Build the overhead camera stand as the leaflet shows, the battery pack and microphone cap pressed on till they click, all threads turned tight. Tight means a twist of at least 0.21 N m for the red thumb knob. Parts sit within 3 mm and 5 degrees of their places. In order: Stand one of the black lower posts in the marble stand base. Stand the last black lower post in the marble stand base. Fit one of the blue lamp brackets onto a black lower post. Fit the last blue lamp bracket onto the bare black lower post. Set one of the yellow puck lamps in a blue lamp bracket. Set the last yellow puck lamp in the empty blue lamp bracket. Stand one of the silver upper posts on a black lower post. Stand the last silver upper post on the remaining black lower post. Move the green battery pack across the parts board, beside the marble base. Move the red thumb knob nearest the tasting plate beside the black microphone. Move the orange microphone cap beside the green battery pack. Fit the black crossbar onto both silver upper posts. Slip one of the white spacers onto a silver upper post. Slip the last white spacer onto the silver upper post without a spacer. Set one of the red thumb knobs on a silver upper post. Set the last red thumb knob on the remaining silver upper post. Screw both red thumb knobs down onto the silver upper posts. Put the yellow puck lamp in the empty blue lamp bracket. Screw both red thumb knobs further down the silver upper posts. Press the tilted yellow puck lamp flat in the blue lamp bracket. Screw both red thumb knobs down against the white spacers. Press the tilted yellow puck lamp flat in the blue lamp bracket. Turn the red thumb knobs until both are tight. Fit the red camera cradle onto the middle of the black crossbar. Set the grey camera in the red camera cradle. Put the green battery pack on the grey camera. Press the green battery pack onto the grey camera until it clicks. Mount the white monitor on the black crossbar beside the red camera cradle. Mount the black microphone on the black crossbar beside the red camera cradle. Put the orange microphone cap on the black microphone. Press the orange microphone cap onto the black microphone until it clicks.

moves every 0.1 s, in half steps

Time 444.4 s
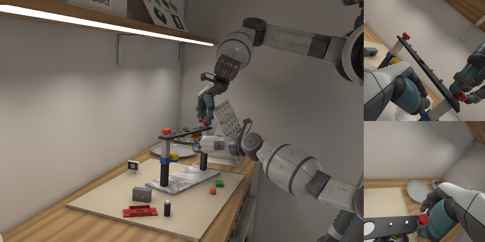C511 R527567604501600500464500593030t521533653i534583655m509583655e582470674 L521589595468526591594501533000t521454653i524429655m508446593e637596468

Rt500505499i500497499m500498499
R500500500498512500500t501513496i499496498m500495497
R500502500498528500500t502523492i498492497m500491495
R500504500500536500500t502523493i498490497m500489496
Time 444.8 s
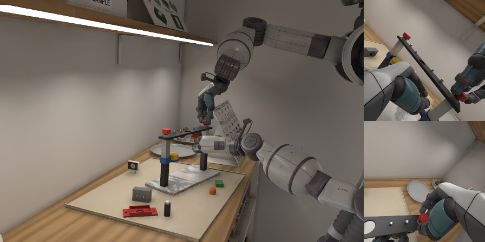C511 R527567604501600500469501595022t521538652i533579654m509581654e582471673 L521589594468526591594501533000t522454653i524429655m508446593e637596468

R500504500502536500500t502517495i499492498m499490497
R500504502500534500500t504520494i499491498m499488496e489512480
R500504502500530500500t506523493i499491497m499486495
R502506502500528498500t508524492i498490497
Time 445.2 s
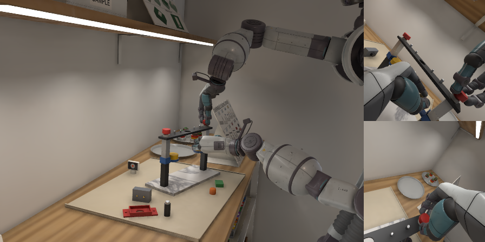C511 R527567604500600500492500600020t517538652i534577654m509581654e580473670 L521589594468526591594501533000t522454653i524429655m508446593e637596468

R502506502500526498500
R500506502500524498500t510524492
R502506502500520500500m499486494
R502506502500514500500
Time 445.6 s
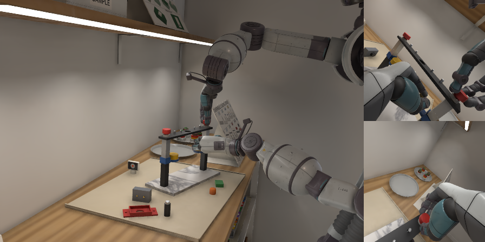C511 R527567604501600500509500600020t516538652i534576653m509581654e579476668 L521589594468526591594501533000t522454653i524429655m508446593e637596468

Rt512524492
hold
hold
R502506502500486498500 Lt499501501
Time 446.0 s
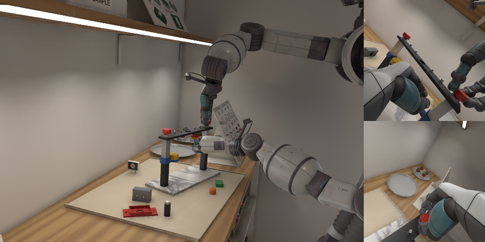C511 R527568604500600500511500599018t524538652i533574653m508580653e579477668 L521589594468526591594501533000t522454653i524429655m508446593e637596468

R502504500500472500500t503519495i499496499m500490497
R502504500500478500500t498506499i500499500m500498500
Rt496499500i500501500m500502501 Lt499500500
Rt495499500
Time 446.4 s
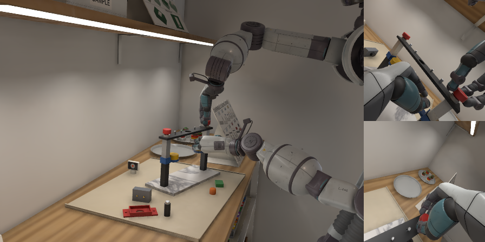C511 R527568604501600500498500600020t526537653i533576653m508580654e579475669 L521589595468526591594501533000t521455654i524429655m508446593e637596468

Rt496499500i500501500m500502500
Rt497499500i500501500m500502500
Rt498497499i500503500m500504500 Lt499499499
Rt498493499i500509500m500506500
